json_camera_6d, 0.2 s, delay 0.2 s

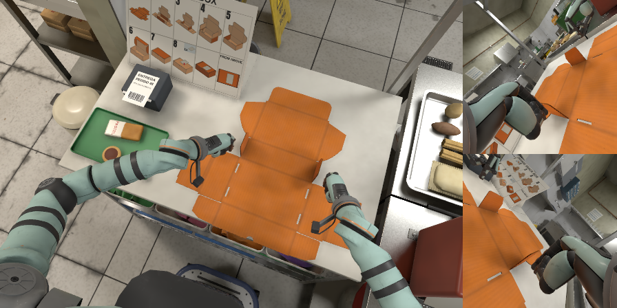R 258 85 920, 1 8 100, -2 -100 8, 0, tips 18 37 68, 15 39 104, 5 37 62. L -6 -14 962, 28 19 94, -79 60 11, 0, tips 18 -37 67, 14 -41 105, 5 -37 62. Base. Camera 978, -2 -38 -93
{"right": {"position": [0.258, 0.085, 0.920], "rotation": [-1.000, 0.023, 0.005, -0.023, -0.997, 0.079], "gripper": 0.000, "thumb": [0.018, 0.037, 0.068], "index": [0.015, 0.039, 0.104], "middle": [0.005, 0.037, 0.062]}, "left": {"position": [-0.006, -0.014, 0.962], "rotation": [0.547, 0.773, -0.321, -0.789, 0.604, 0.110], "gripper": 0.000, "thumb": [0.018, -0.037, 0.067], "index": [0.014, -0.041, 0.105], "middle": [0.005, -0.037, 0.062]}, "base": [0.000, 0.000, 0.000]}

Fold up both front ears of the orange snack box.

{"right": {"position": [0.259, 0.177, 0.901], "rotation": [-0.992, -0.109, 0.058, 0.113, -0.991, 0.073], "gripper": 0.000, "thumb": [0.018, 0.037, 0.068], "index": [0.014, 0.040, 0.104], "middle": [0.005, 0.036, 0.063]}, "left": {"position": [-0.070, 0.055, 0.955], "rotation": [0.546, 0.773, -0.324, -0.791, 0.603, 0.107], "gripper": 0.000, "thumb": [0.018, -0.037, 0.067], "index": [0.014, -0.041, 0.105], "middle": [0.005, -0.036, 0.063]}, "base": [0.000, 0.000, 0.000]}
